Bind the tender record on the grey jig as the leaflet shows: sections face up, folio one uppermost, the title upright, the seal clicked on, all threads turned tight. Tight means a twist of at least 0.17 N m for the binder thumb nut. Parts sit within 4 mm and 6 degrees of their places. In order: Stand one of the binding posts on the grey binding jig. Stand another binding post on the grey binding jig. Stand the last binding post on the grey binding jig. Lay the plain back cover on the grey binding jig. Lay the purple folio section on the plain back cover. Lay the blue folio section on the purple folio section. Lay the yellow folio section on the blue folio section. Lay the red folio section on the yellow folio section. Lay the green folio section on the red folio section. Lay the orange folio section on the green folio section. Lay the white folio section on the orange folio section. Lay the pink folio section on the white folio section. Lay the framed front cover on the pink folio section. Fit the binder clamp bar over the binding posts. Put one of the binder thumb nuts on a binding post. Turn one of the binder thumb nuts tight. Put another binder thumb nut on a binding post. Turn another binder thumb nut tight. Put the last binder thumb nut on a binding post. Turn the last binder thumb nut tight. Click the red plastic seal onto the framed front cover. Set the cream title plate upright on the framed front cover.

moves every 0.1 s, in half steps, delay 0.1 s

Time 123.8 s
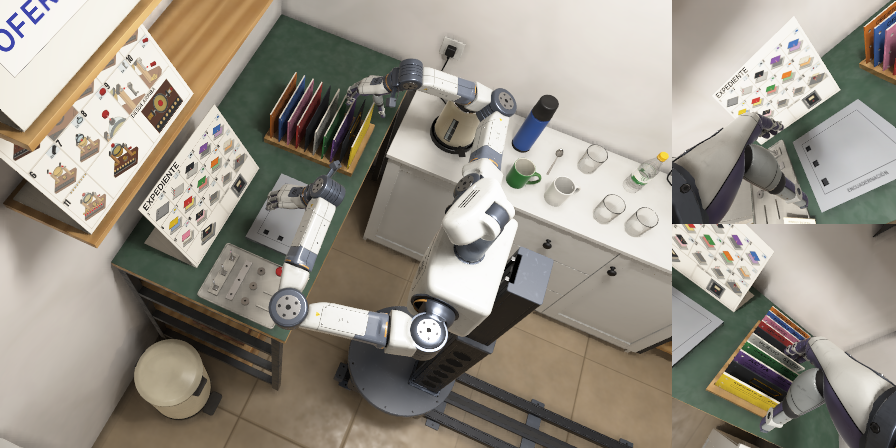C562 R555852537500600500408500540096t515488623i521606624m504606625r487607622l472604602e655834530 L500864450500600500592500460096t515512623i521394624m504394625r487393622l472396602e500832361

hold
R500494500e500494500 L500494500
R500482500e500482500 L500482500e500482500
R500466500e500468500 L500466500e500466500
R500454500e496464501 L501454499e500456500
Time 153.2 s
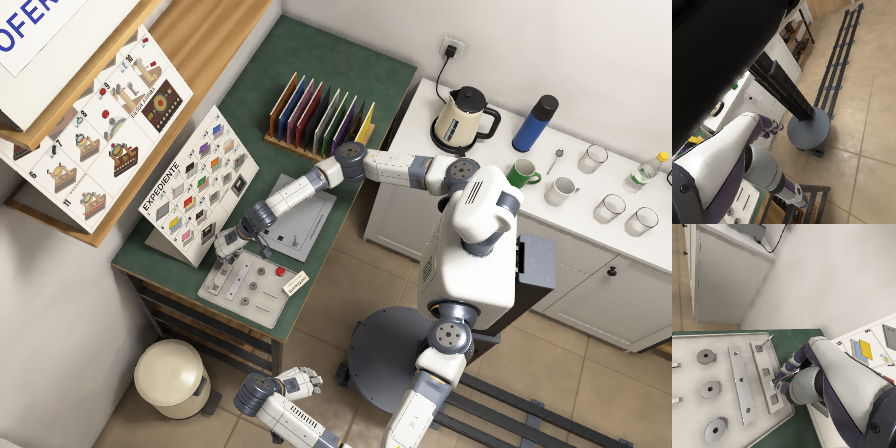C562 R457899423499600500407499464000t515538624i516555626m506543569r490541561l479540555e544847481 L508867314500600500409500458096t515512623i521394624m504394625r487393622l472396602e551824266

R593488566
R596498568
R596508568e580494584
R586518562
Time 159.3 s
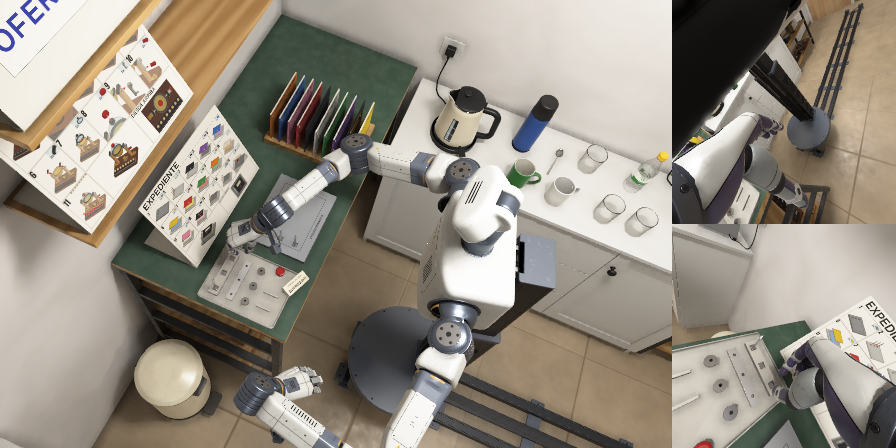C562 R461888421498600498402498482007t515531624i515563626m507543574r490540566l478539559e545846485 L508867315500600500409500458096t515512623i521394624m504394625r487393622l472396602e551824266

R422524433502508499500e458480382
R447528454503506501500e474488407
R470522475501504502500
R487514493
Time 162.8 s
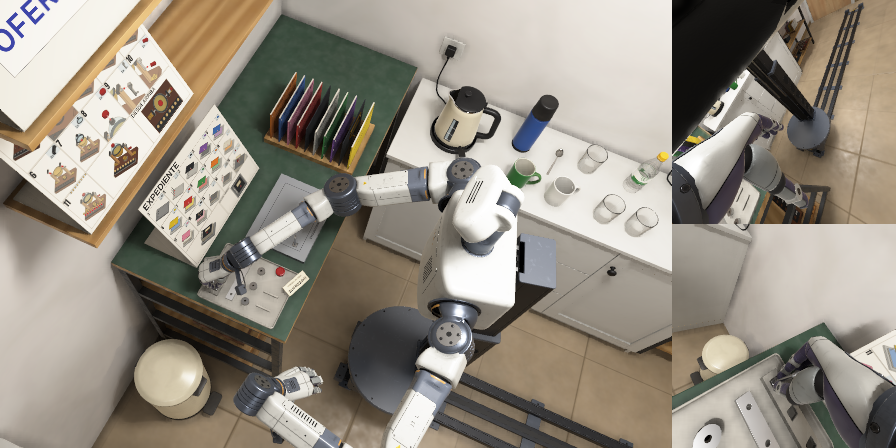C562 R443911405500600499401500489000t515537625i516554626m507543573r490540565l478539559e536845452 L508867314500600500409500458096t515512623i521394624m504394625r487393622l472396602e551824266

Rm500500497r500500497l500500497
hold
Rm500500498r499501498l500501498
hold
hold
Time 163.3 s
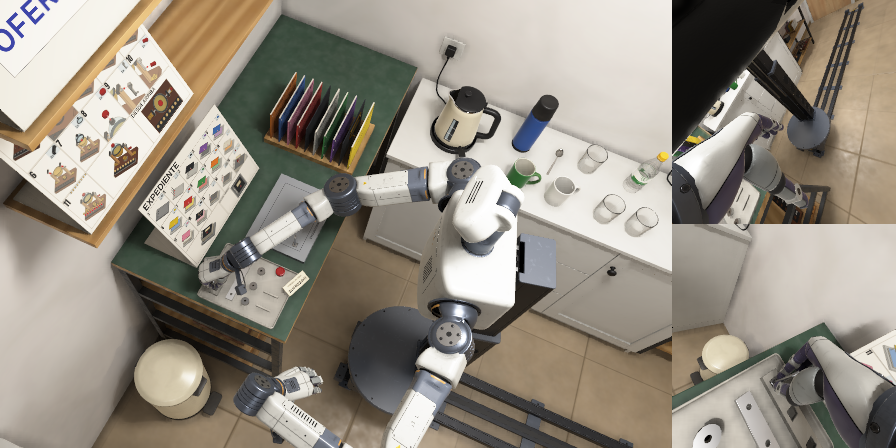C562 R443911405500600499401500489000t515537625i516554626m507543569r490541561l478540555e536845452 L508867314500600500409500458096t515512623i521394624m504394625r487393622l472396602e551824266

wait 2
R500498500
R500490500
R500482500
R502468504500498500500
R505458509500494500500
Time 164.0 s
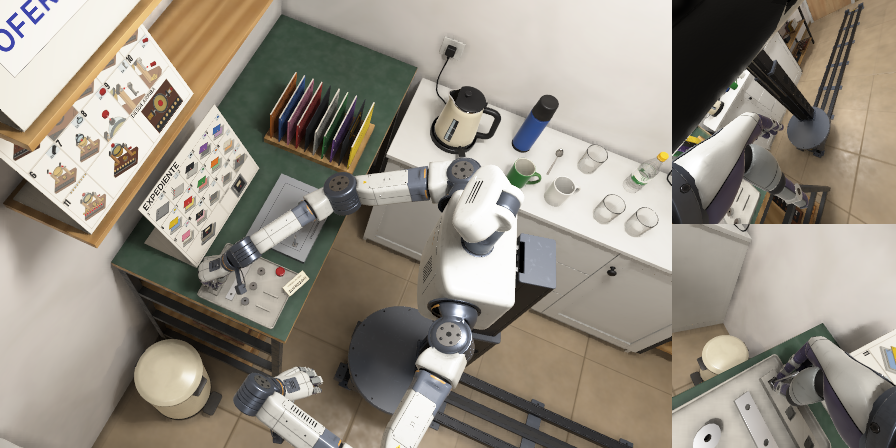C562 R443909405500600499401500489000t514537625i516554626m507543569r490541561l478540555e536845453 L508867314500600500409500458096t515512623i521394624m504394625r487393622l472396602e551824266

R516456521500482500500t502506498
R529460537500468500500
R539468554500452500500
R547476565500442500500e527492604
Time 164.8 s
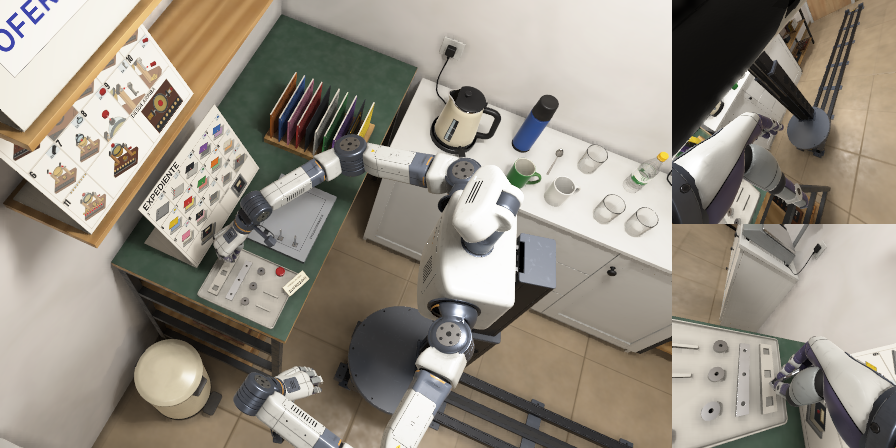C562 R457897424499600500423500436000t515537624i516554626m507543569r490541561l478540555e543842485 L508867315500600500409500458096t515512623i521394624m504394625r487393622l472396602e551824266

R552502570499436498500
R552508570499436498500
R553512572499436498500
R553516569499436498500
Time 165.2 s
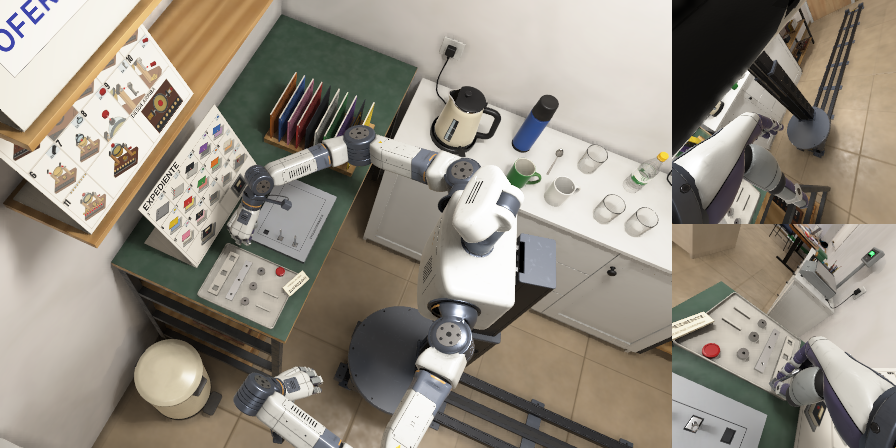C562 R468896439499600500461500408000t515537624i516554626m507543569r490541561l478540555e549843494 L508867315500600500409500458096t515512623i521394624m504394625r487393622l472396602e551824266

R546522559499444498500
R538532550499452498500e503502501
R524540532500466500500e499504494
R511538517500482500500
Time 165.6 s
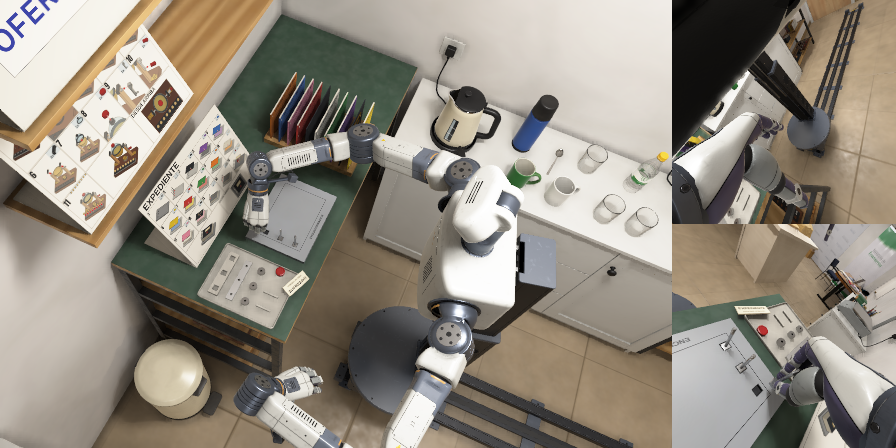C562 R478901452499600499503499400000t515537624i516554626m507543569r490541561l478540555e552845497 L508867314500600500409500458096t515512623i521394624m504394625r487393622l472396602e551824266

R505530504
R501518502
hold
R500502500
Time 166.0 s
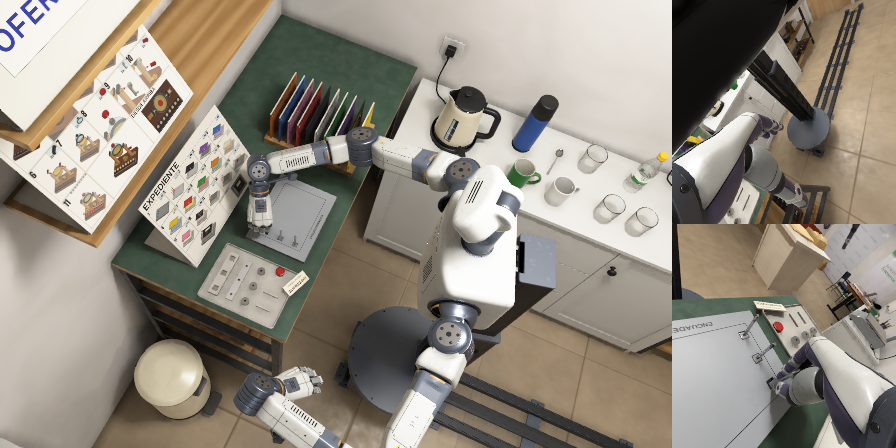C562 R480907454499600499511499401000t515537624i516554626m507543569r490541561l478540555e551846495 L508867314500600500409500458096t515512623i521394624m504394625r487393622l472396602e551824266

hold
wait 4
R500500500497500499500
R500500500496502500500
R501500502494506501500
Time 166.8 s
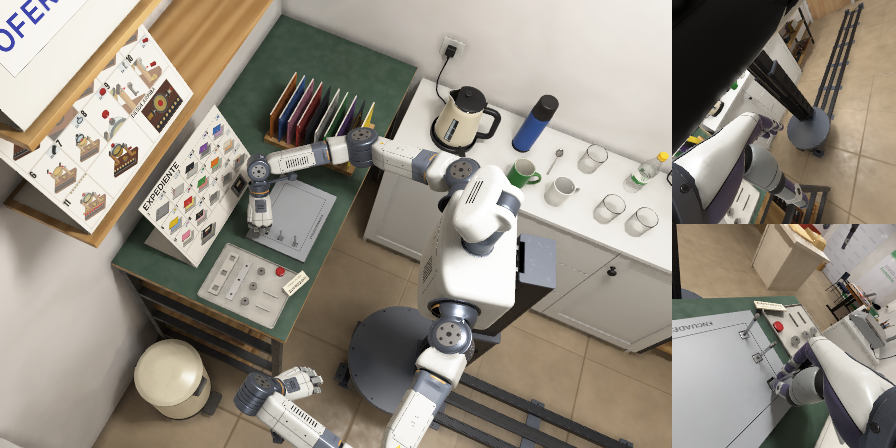C562 R480908454500600498510498401000t515537624i516554626m507543569r490541561l478540555e551847495 L508867314500600500409500458096t515512623i521394624m504394625r487393622l472396602e551824266

R502500504491508500500
R502502504489510501500
R501502502489510501500
R501500502491506500500
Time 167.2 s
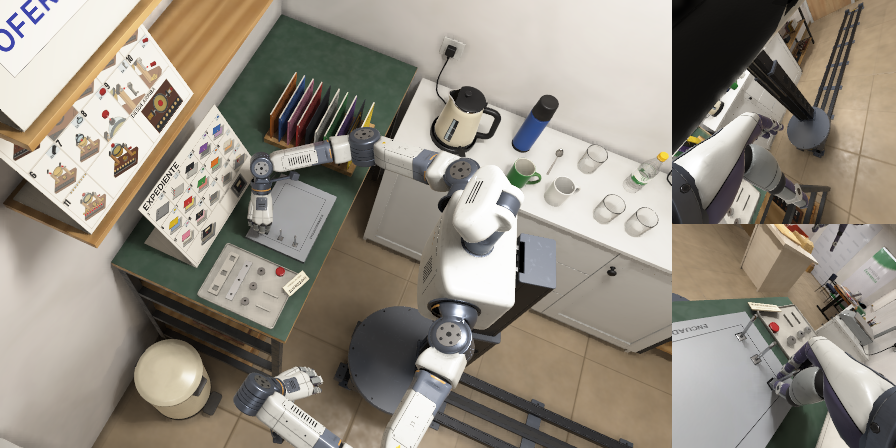C562 R480908454498600491504491400000t515537624i516554626m507543569r490541561l478540555e554848496 L508867314500600500409500458096t515512623i521394624m504394625r487393622l472396602e551824266

R502502499492504502500
R500502500494504501500
R500506500
R500510500
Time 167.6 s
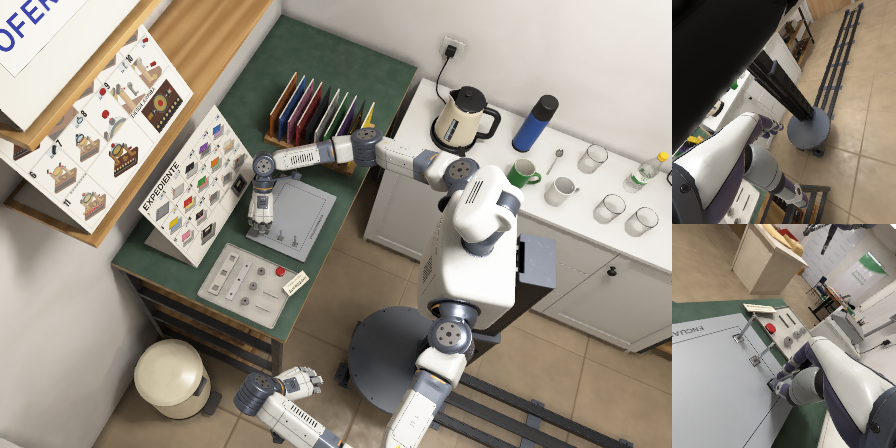C562 R480909454498599486501486401000t515537624i516554626m507543569r490541561l478540555e556850497 L508867314500600500409500458096t515512623i521394624m504394625r487393622l472396602e551824266

R500512500
R500510500
R500506500
R500504500
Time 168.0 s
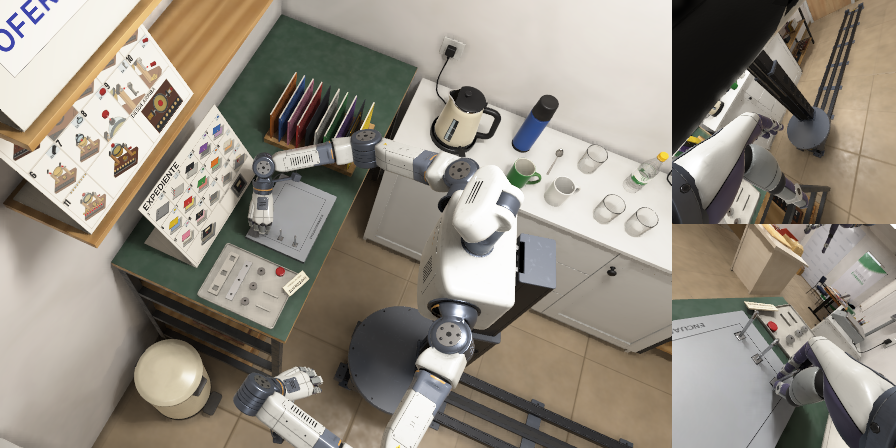C562 R480910454498599486501486401000t515537624i516554626m507543569r490541561l478540555e555851497 L508867314500600500409500458096t515512623i521394624m504394625r487393622l472396602e551824266

hold
hold
hold
hold
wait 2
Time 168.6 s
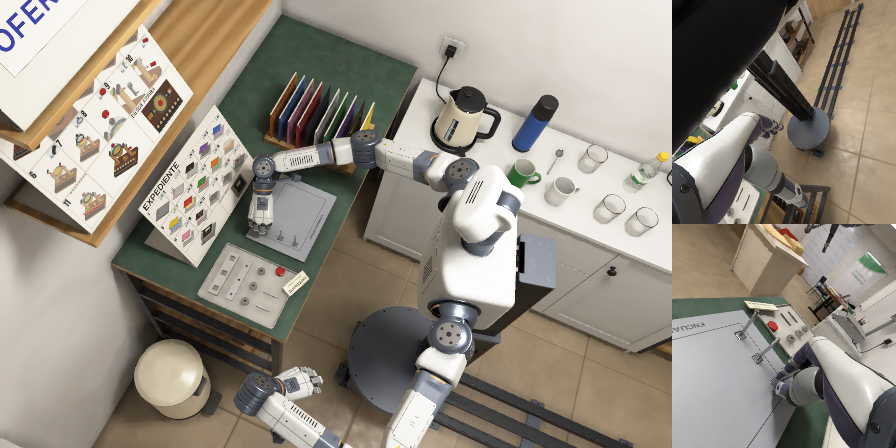C562 R480911454498599486501486401000t515537624i516554626m507543569r490541561l478540555e555851497 L508867314500600500409500458096t515512623i521394624m504394625r487393622l472396602e551824266

Rt500503499i500497499
Rt501500500i500499500
Rt500498500i500502500
Rt500496500i499504500
Rt500492500i499512500m500500501r500500501l500500501
Rt500493500i498514499m500500503r500500502l500499502
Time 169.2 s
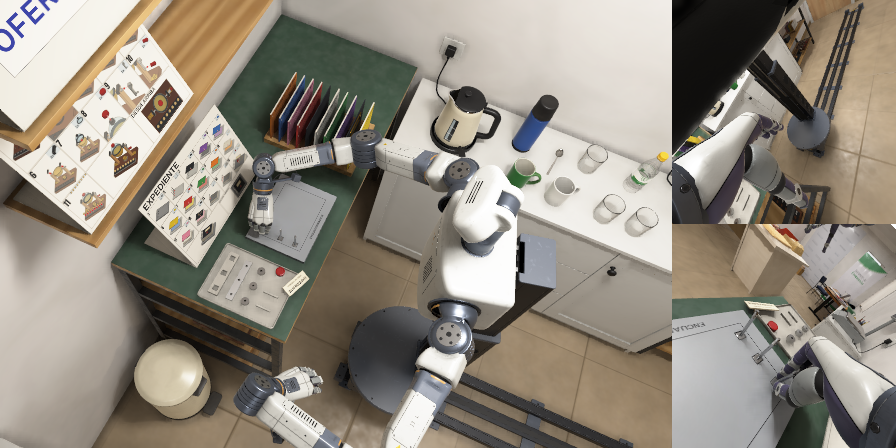C562 R480911454498599486501486401000t515534624i516555626m507543569r490541561l478540555e555851497 L508867314500600500409500458096t515512623i521394624m504394625r487393622l472396602e551824266

Rt500498500i499507498m500500504r500499503l501498503
Ri500500499m500500502r500499503l501499503
Rt500502500m500500502r500500502
Ri500498500r500500502
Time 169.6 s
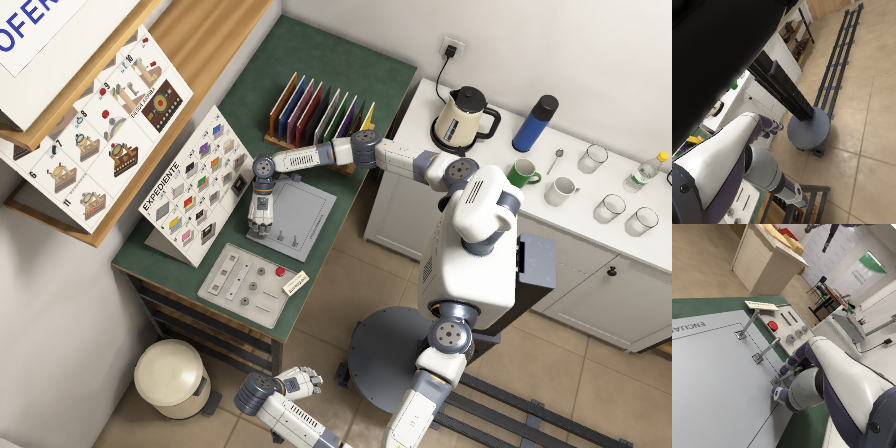C562 R480911454498599486501486401009t515530624i515564625m507543572r490540565l479539558e555851497 L508867314500600500409500458096t515512623i521394624m504394625r487393622l472396602e551824266

R500498500l500500501
R500494500
R500484500
R500468500
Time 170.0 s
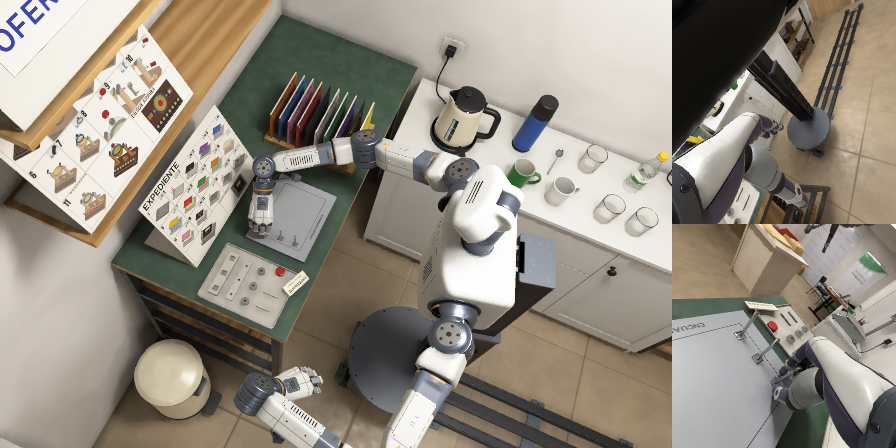C562 R480910454498599486501486401007t515531624i515563625m507543574r490540566l479539559e555851497 L508867314500600500409500458096t515512623i521394624m504394625r487393622l472396602e551824266

R501452502
R501438502
R500440500e502472520
R500454500
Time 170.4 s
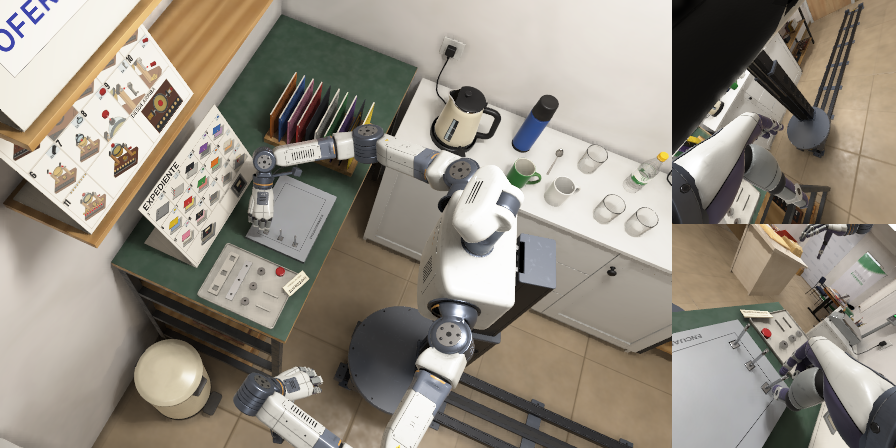C562 R480901454498599486501486401007t515531624i515563625m507543574r490540566l479539560e556848500 L508867314500600500409500458096t515512623i521394624m504394625r487393622l472396602e551824266

R500474500
hold
R500498500
hold
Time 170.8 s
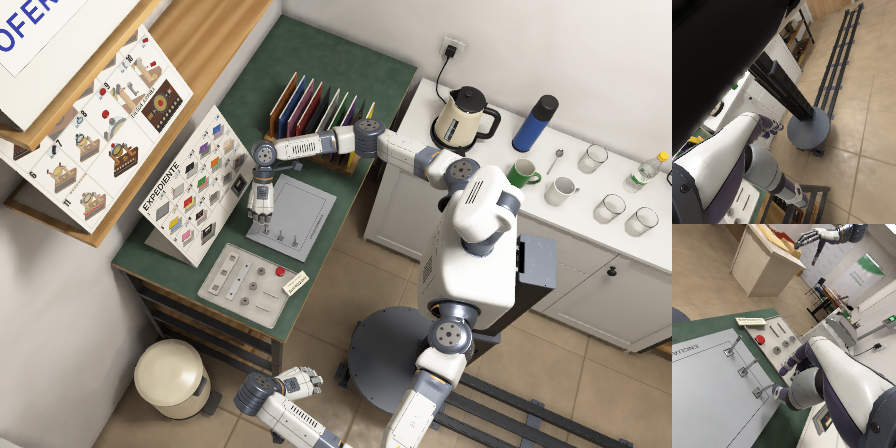C562 R480894454498599486501486401007t515531624i515563625m507543574r490540566l479539560e556844502 L508867314500600500409500458096t515512623i521394624m504394625r487393622l472396602e551824266

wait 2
Li501500500r500508501l500502501
Li502500500m501500500r500538496l502520507
Li502500500m502500500r502562471l505551498
Lr502552450l507561471
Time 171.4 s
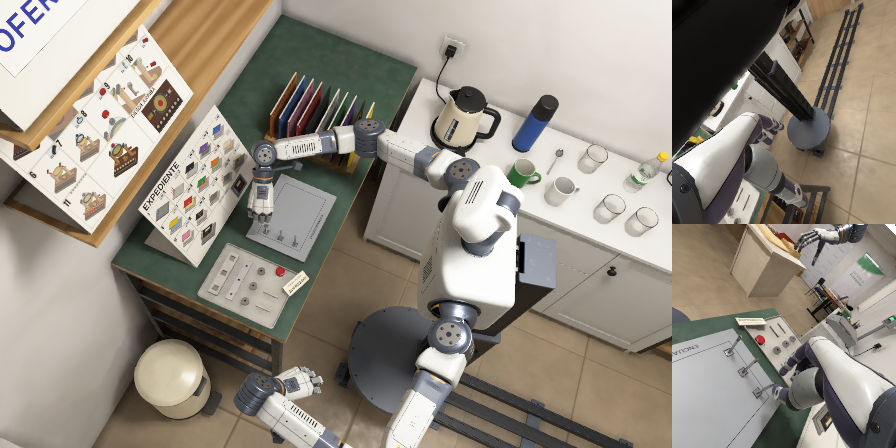C562 R480894454498599486501486401007t515531624i515563625m507543574r490540566l479539560e556844502 L508867314500600500409500458096t515512623i523395624m505394625r487436615l474422609e551824266

Lr503524452l505539452
Ll502513463
Ll500499486
Lr500500498l501500498
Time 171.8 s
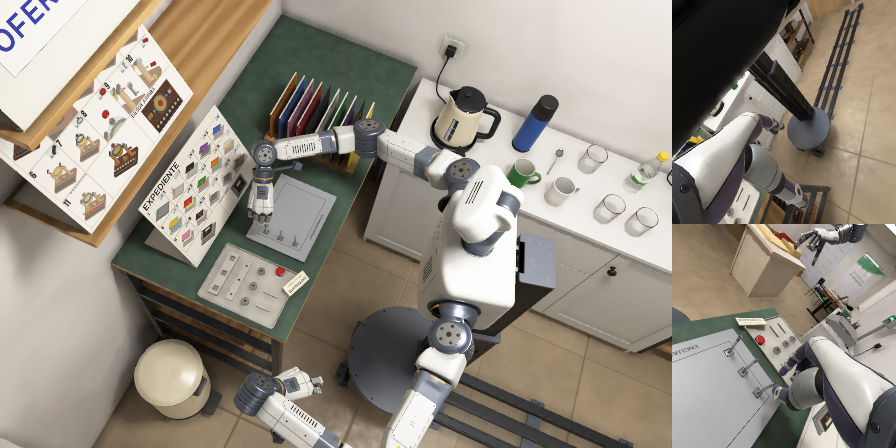C562 R480894454498599486501486401007t515531624i515563625m507543574r490540566l479539560e556844502 L508867314500600500409500458096t515512623i523394624m506394625r490460567l479461563e551824266

Rt500499500i500502500m499500501 Ll501500498
Rt500490502i500512502m499501512 Ll500499497
Rt500475502i503527502m498512533
Rt500464499i507535499m499542546 Ll500500499
Rt500468497i505527498m500554537
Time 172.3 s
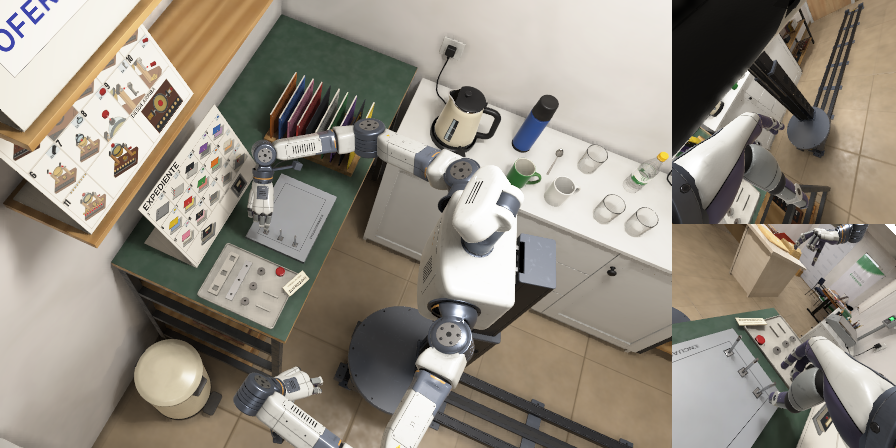C562 R480894454498599486501486401037t515514627i517583628m505549599r490540566l479539560e556844502 L508867314500600500409500458096t515512623i523394624m506394625r490460566l479461560e551824266

Ri506516497m502548516
Rm502526502
Ri502502499
hold
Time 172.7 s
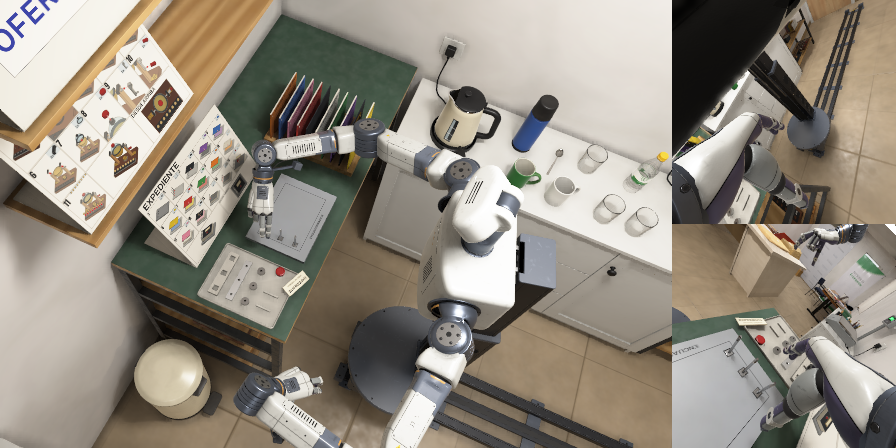C562 R480894454498599486501486401096t515489623i524605625m506604626r490540566l479539560e556844502 L508867314500600500409500458096t515512623i523394624m506394625r490460566l479461560e551824266

R501496506500504500500t500515501i500488501m500489500 L498500508502502504500t500489501i500515501m500512500
R507490517502510499500 L491502525506506511500t500488501
R516482537502520499500t500513500i500491499m500489499 L484506554507512521500t500487501i501512500m500512500
R524476560501532497500t500511500i500492499m500488500 L478508585512520534500t500488500i501511500m500512500
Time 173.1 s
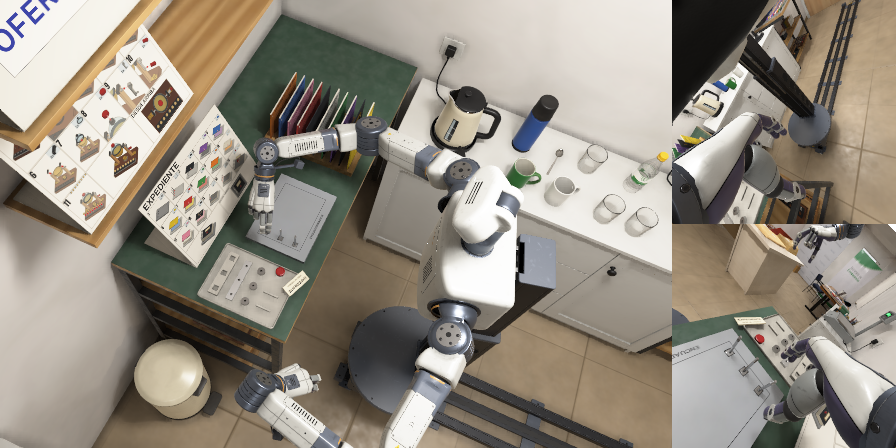C562 R482892458497599488493487401075t515503624i524592626m506594625r490540566l479539560e560844506 L505868320492600503407493463077t515500624i523410625m506406625r490460566l479461560e550825267

R530472577501540497500t500513500i500489500m500488500 L476510606518526545500t500488500i500512500m500512500
R534472584501544497500t500514500i500488500m500488500e577476565 L478514619520530553500t500489500i500512500m500512500
R535472586501548497500t500511500i500488500m500488500 L486516624522532557500t500489500i500505500m500512500
R535474586500548496500t500509500i500488500m500488500 L494518622523534558500t500491500i500505500m500505500
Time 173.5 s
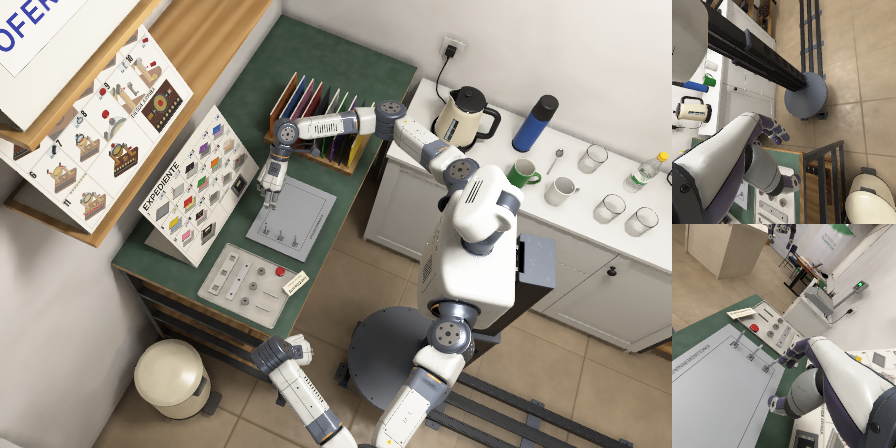C562 R488886476496599490461489409045t515519624i524578625m506579625r490540566l479539560e576839520 L499871346459589521410462480049t515486625i524423626m506422625r490460566l479461560e544828271

R533474585500546496500t500509500i500488500m500488500 L503520619524536560500t500497500i500504500m500505500
R534474587501546497500t500509500i500488500m500488500 L512522619525538562500t500497500
R535476586503546496500t500510500i500489500m500489500 L526522614525536562500t500497499i500502499m500503499r500500499
R534476588503548496500t500504500i500494500m500495500 L538522611526536564500t501487498i499506499m500507498r500500497l500499498
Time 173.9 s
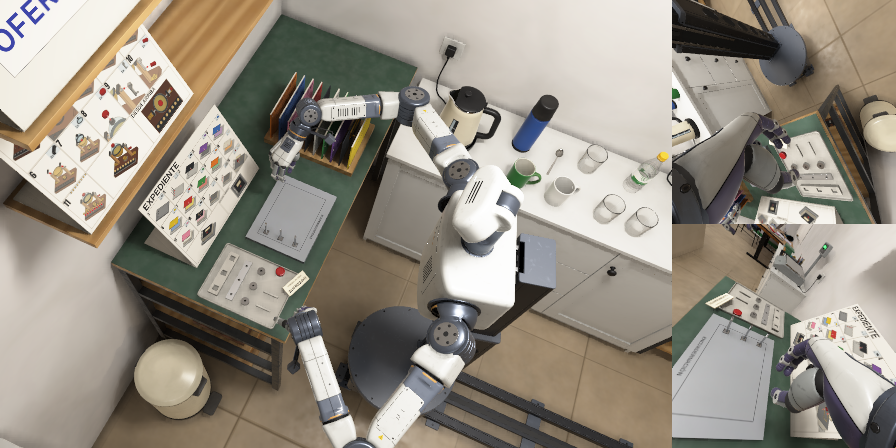C562 R495881492495599491435490425022t515528625i524565626m506565625r490540566l479539560e589835527 L499874369436562545427432492040t515481625i524427625m506426625r490460566l479461560e542834274

R534480588501548497500t500504500i500497500m500496500 L550524605526538564500t500499500i500499500m501500500r499500500l500499500
R535482586501548497500t500503499i500497499m500498499 L560524597525538562500i500498501r500500501
R534482588502548495500t501511497i499494498m500494498r500500498l500500498 L571524593526538564500t499506501m500497501l500500501
R534482587502548495500t500501500i500499500m500499500r501500500l501500500 L580524588523536563500
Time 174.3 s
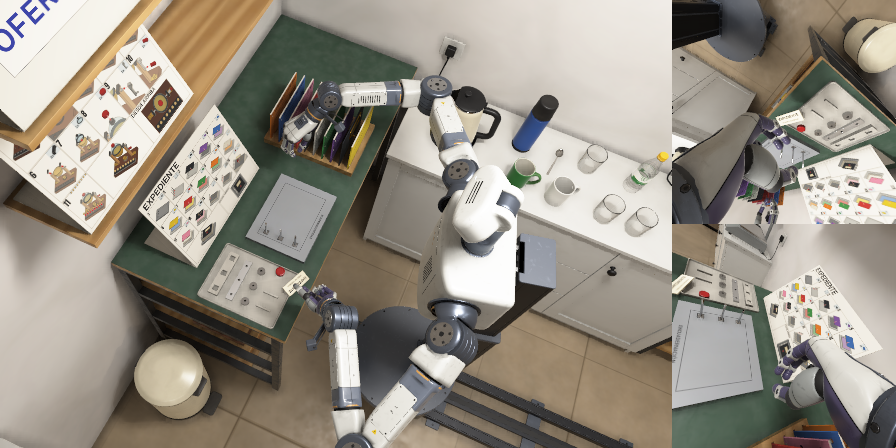C562 R503876514495600494410493457007t515536624i523557625m506558624r490540566l478539559e607826533 L512877395434514574470405491037t515479624i524427626m507427625r490460566l478460560e545850280

R534484588503548496500i500502501m500501501r500500501 L591524583523536563500
R534486588503548496500r500500501l500500501 L600522575524534560500
R534488588503548496500 L600520566521532555500
R535490590503548496500 L593516561517528548500
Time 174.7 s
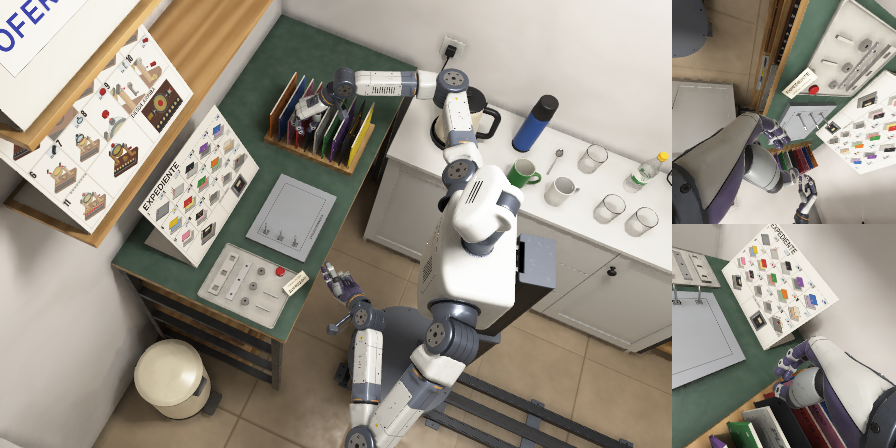C562 R510873531497600497401496488010t515534624i523559626m506559625r490540566l479539560e615821534 L530880411453480586505402480038t515480624i524427626m506427625r490460566l478460560e553865285

R534492588503548496500 L569510551513522536500
R533494589503548496500 L537502543507512521500
R530500579501544497500 L514498534503506510500
R525508566501536497500 L502496524
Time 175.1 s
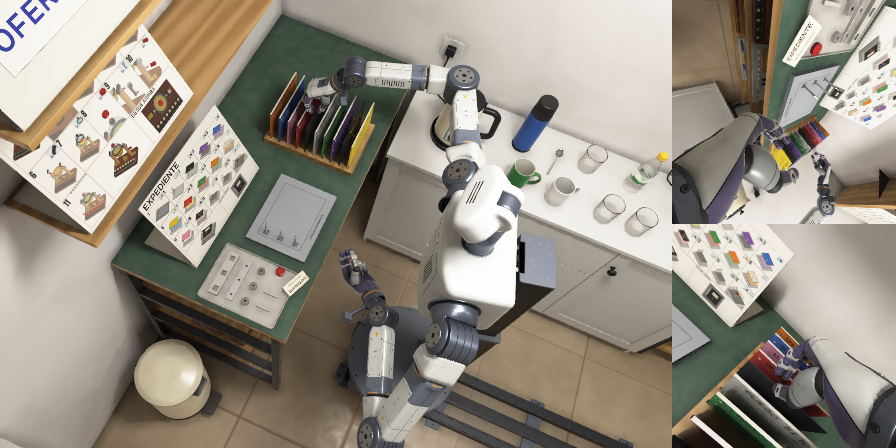C562 R517872550498600499403499524010t515534624i523559626m506559625r490540566l478539560e622816534 L543880422472464589524408470038t515480624i524427626m506427625r490460566l478460560e562877292

R517514543501524497500 L497498511
R508516523502514499500 L497498504
R502512508
R500506500502500499500
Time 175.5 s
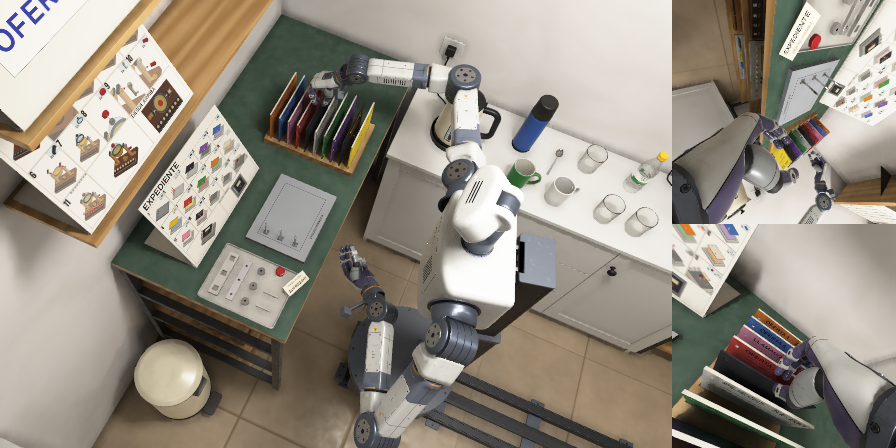C562 R520875559499600499408499539010t515534624i523559626m506559625r490540566l478539560e623815534 L543879425473464589524408470038t515480624i524427626m506427625r490460566l478460560e560878295

hold
hold
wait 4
R498504501
R496510502
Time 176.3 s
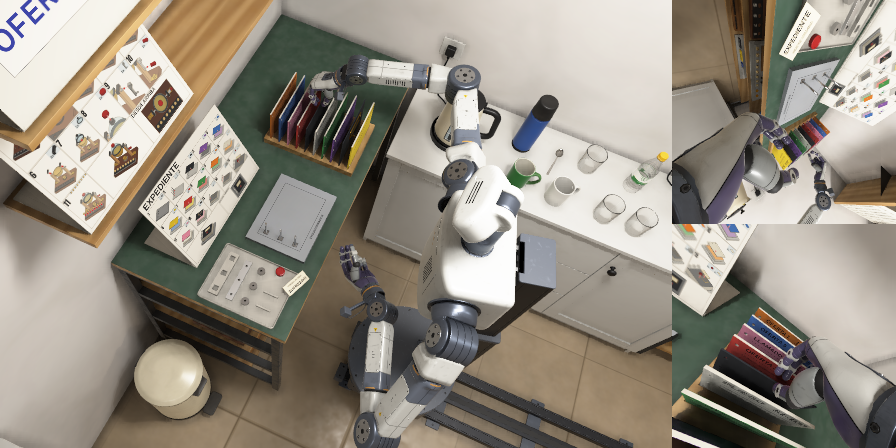C562 R520875558500600500408500538010t515534624i523559626m506559625r490540566l478539560e623816534 L543879425473464589524408470038t515480624i524427626m506427625r490460566l478460560e560878295

R496518502
R498524501
R498528501
R500528500
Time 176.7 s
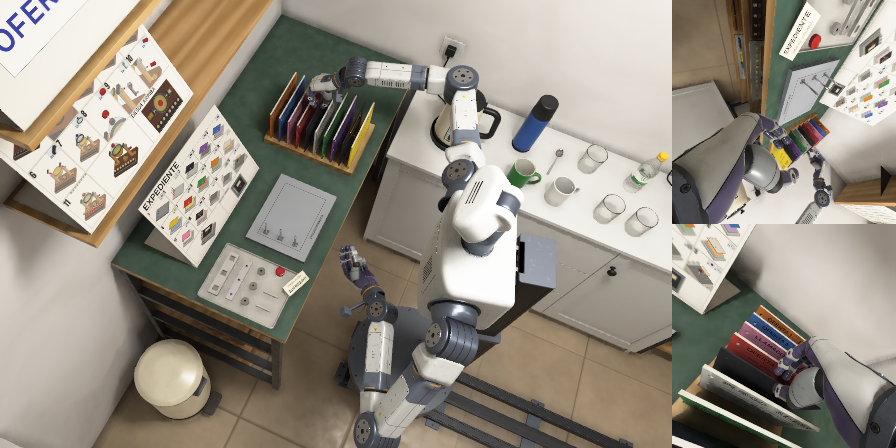C562 R519879559500600500408500538010t515534624i523559626m506559625r490540566l478539560e622817534 L543879425473464589524408470038t515480624i524427626m506427625r490460566l478460560e560878295

R500520500
R500514500
R500508500
hold
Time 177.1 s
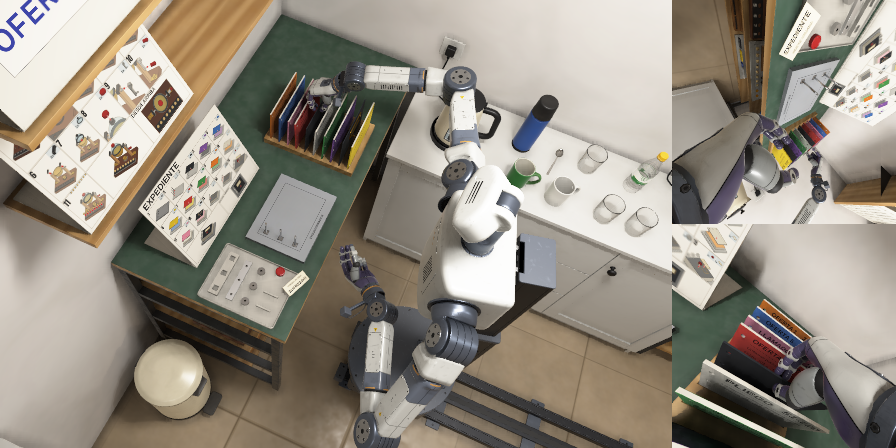C562 R519883559500600500408500538010t515534624i523559626m506559625r490540566l478539560e621818534 L543879425473464589524408470038t515480624i524427626m506427625r490460566l478460560e560878295

hold
Rt500506500i500494500m500495500
hold
Rt500506500i500494500m500494500
Rt500505500i500495500m500495500
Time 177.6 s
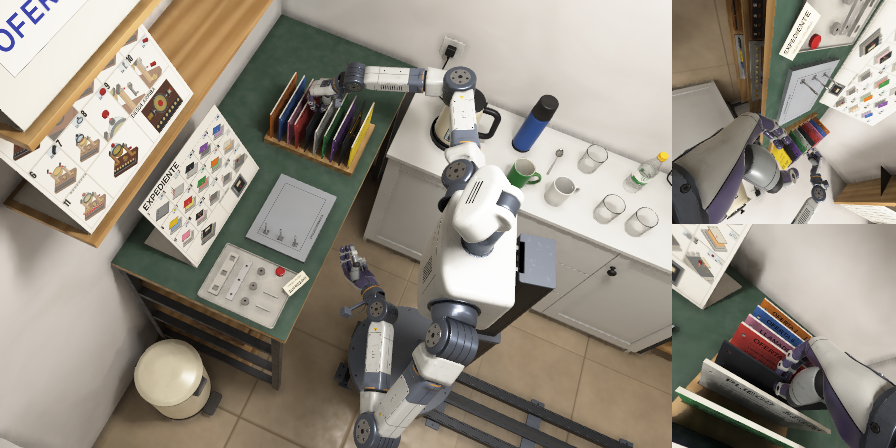C562 R519883559500600500408500538002t515538625i524555626m506555626r490540566l478539560e621818534 L543879425473464589524408470038t515480624i524427626m506427625r490460566l478460560e560878295

Rt502516494i498491496m499493496r500500499l501500499
Rt504532483i496484492m498486491r500500497l501500497
Rt507543472i494479488m498481487
Rr500500497l501500497
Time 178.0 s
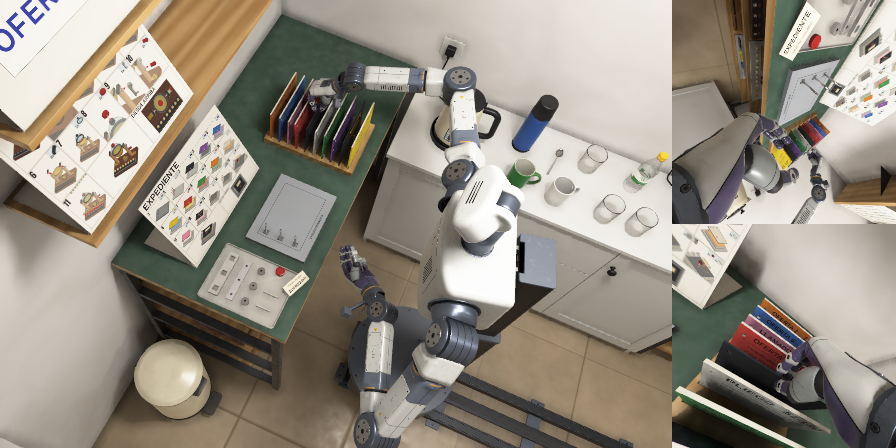C562 R519883559500600500408500538000t514541624i524552625m502553625r490540564l479539558e621818534 L543879425473464589524408470038t515480624i524427626m506427625r490460566l478460560e560878295

Rt507541474i494479489m502481488r500500497l501500497
R500496500i493478488r500500497
R500492500r500500497l500500498
R500476500
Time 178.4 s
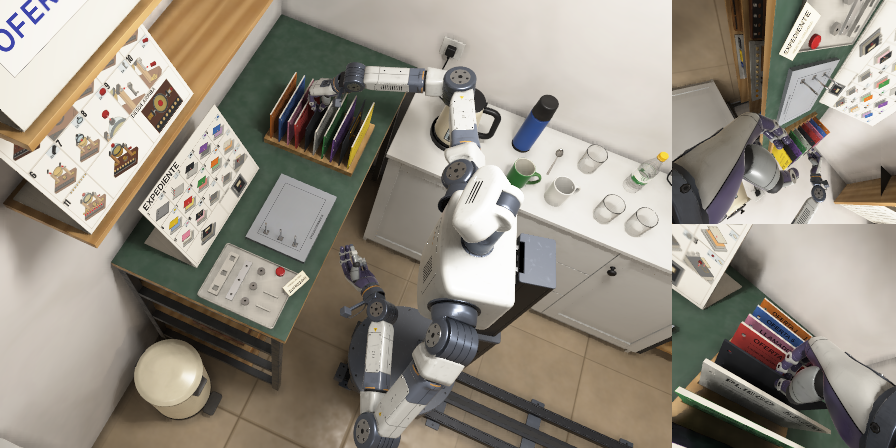C562 R519883559499600500408500538000t515541624i524553625m506553625r490540561l479539554e621818534 L543879425473464589524408470038t515480624i524427626m506427625r490460566l478460560e560878295

R502456499r500501497l500501498
R503424501
R501398502
R499376498r499501499l500501499
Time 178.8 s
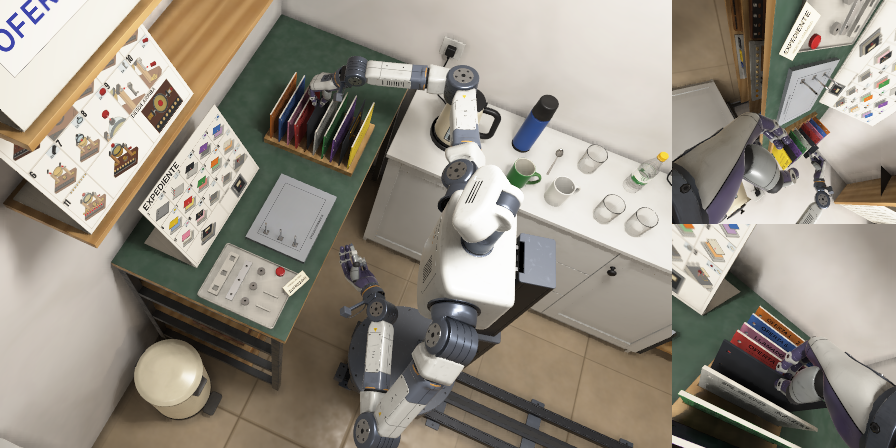C562 R519871559499600500408499539000t515541624i525552625m506553625r491541558l479540552e623815534 L543879425473464589524408470038t515480624i524427626m506427625r490460566l478460560e560878295

R499372494498500496500
R500384475493504492500
R497410449488506486500r500501499l500501499e461502503 Le502500499
R495444416482510476500
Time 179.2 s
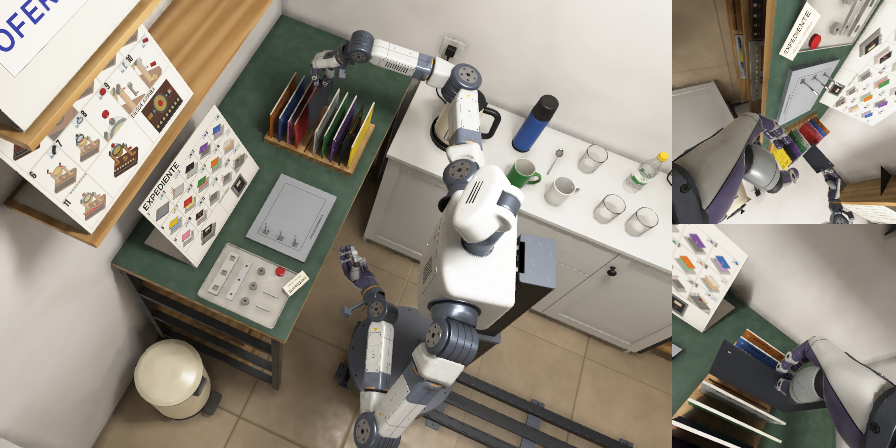C562 R520848557502600498408502540000t515541624i525552625m506553625r490541557l479541552e621815534 L543879425473464589524408470038t515480624i524427626m506427625r490460566l478460560e560878295

R494474389477514470500
R495500373474516464500
R496510368472518461500
R496520368472518461500
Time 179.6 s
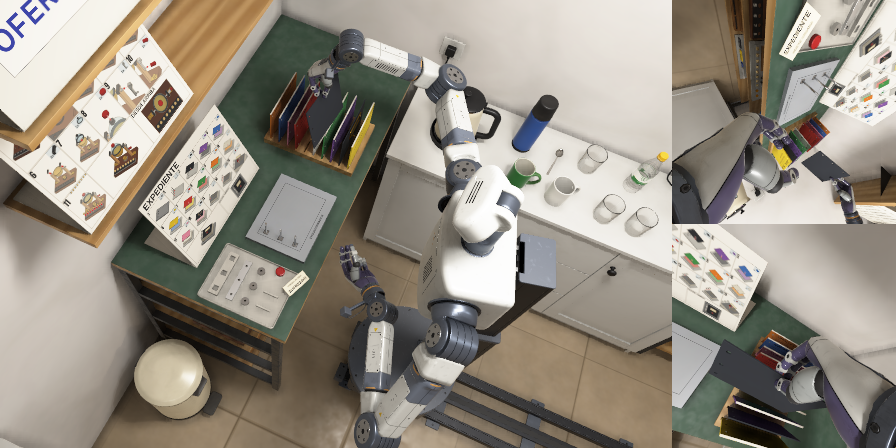C562 R520840534521596481415527546000t515541624i525552625m506553625r490542556l478542551e608817534 L543879425473464589524408470038t515480624i524427626m506427625r490460566l478460560e561878295

R495528370471516463500
R495536370471516463500e434520484
R497542369473516462500e439510483
R498546371473516462500e445510482
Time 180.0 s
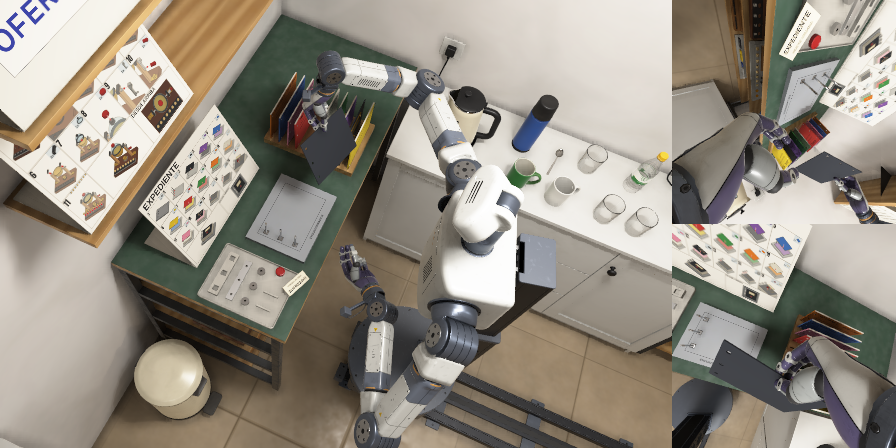C562 R520846502543579456435561546000t515541624i525552625m506553625r490542556l478542551e590821530 L543879425473464589524408470038t515480624i524427626m506427625r490460566l478460560e561878295

R498546371471518463500i493477488r500501499e442524477
R499546373472518465500e445530475
R501548376472516465500
R501546393477514470500
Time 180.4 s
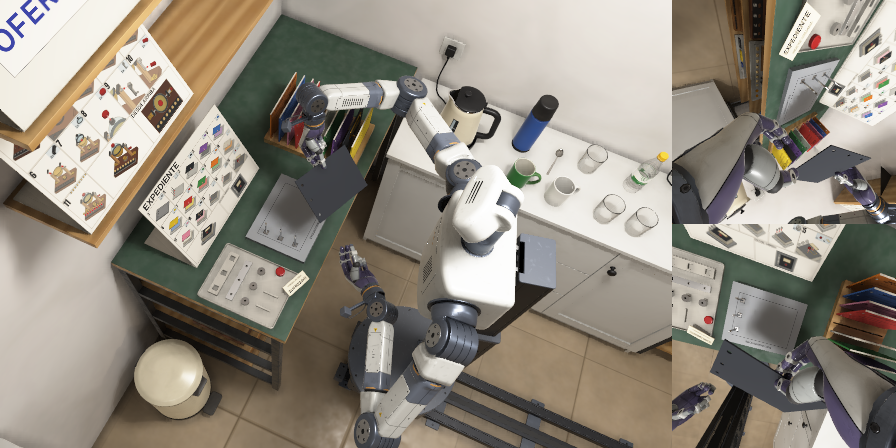C562 R521853477554559439457581540000t515541624i524553626m506553625r490543556l478542551e581825526 L543879425473464589524408470038t515480624i524427626m506427625r490460566l478460560e561878295

R499540419483510477500
R500532450488506486500
R500522479494504494500
R502510495
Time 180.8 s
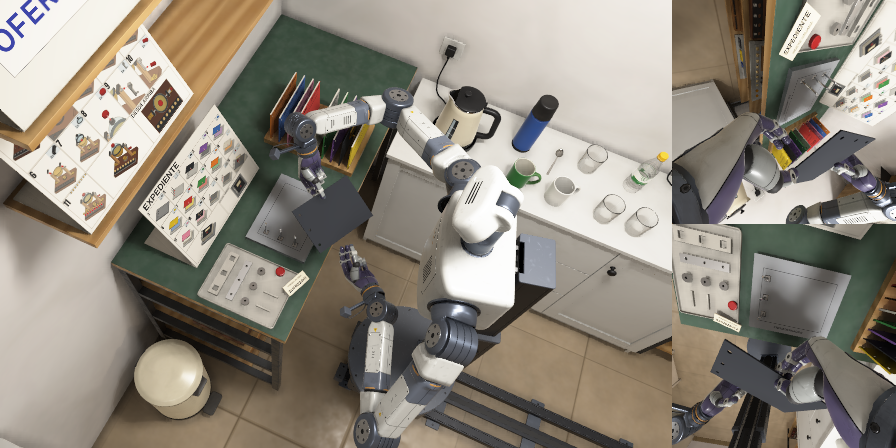C562 R521861459557540429474592531000t515541624i524553626m506553625r490543556l478542551e574832522 L543879424473464589524408470038t515480624i524427626m506427625r490460566l478460560e560878295

R501504497
hold
hold
hold
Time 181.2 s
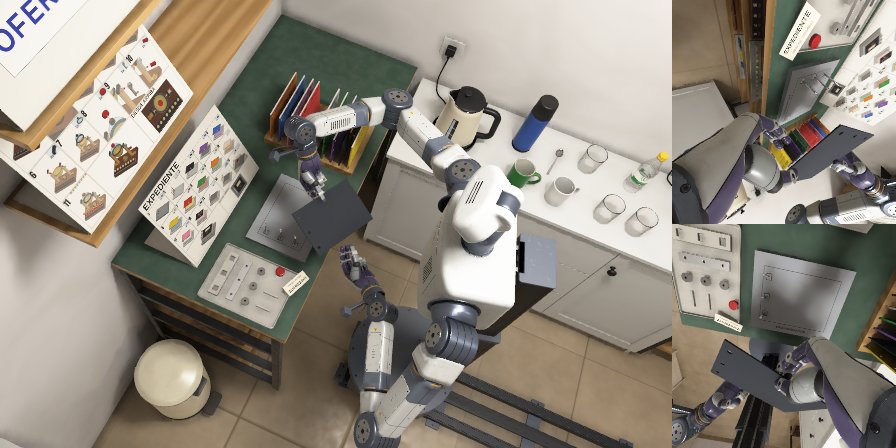C562 R521862458557539428475592530000t515541624i524553626m506553625r490543556l478542551e574832521 L543879425473464589524408470038t515480624i524427626m506427625r490460566l478460560e560878295

R501500502
Rt506540475i494476487
hold
hold
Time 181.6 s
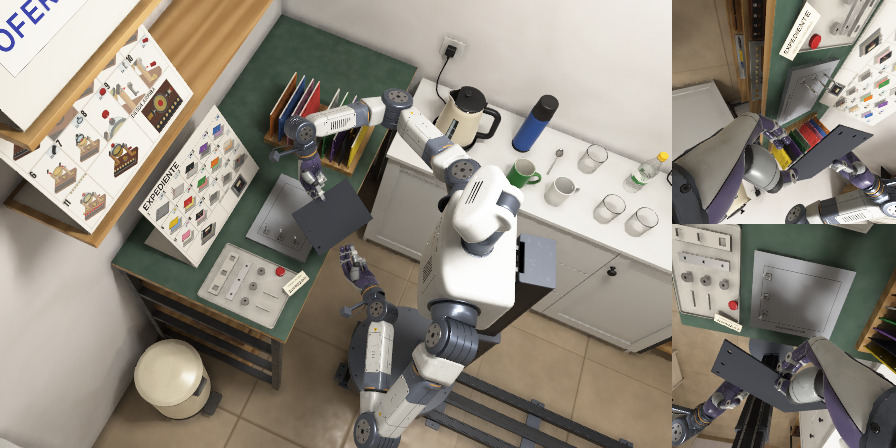C562 R521862458557539428475592530000t515541624i523553626m506553625r490543556l478542551e574832521 L543879425473464589524408470038t515480624i524427626m506427625r490460566l478460560e560878295

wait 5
L498496505t500494500i500506500m500505500
L496492514499498498500
L495488523496498497500t500494500i500506500m500505500
L494484531495500496500t500495500i500506500m500505500
